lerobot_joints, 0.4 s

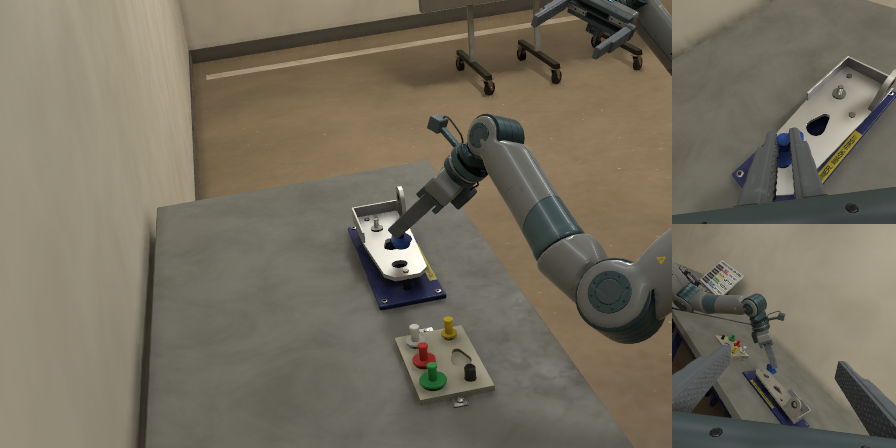R joints -17 41 66 127 -53 78 -57, 364 -432 337, 65 76 -7, 72 -58 38, 128. L joints 53 5 -55 97 -158 83 36, 718 -116 114, 64 -33 -70, -46 -89 0, 14. Torso joints 729. Base. Camera 700 1313 817, 8 -90 -43, -99 -3 -12
{"right_j1.pos": -17.3, "right_j2.pos": 40.7, "right_j3.pos": 66.3, "right_j4.pos": 127.3, "right_j5.pos": -53.2, "right_j6.pos": 78.2, "right_j7.pos": -56.7, "right_grip.pos": 100, "left_j1.pos": 52.9, "left_j2.pos": 4.7, "left_j3.pos": -55.0, "left_j4.pos": 97.1, "left_j5.pos": -158.0, "left_j6.pos": 83.0, "left_j7.pos": 36.2, "left_grip.pos": 11, "t1.pos": 729.1, "forward.pos": 0.0, "left.pos": 0.0, "turn_left.pos": 0.0}

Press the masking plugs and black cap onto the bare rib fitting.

{"right_j1.pos": -17.3, "right_j2.pos": 40.8, "right_j3.pos": 66.4, "right_j4.pos": 127.5, "right_j5.pos": -53.2, "right_j6.pos": 78.1, "right_j7.pos": -56.4, "right_grip.pos": 100, "left_j1.pos": 60.2, "left_j2.pos": -0.6, "left_j3.pos": -65.7, "left_j4.pos": 84.0, "left_j5.pos": -155.7, "left_j6.pos": 74.0, "left_j7.pos": 44.1, "left_grip.pos": 0, "t1.pos": 728.0, "forward.pos": -0.1, "left.pos": 0.1, "turn_left.pos": 0.0}
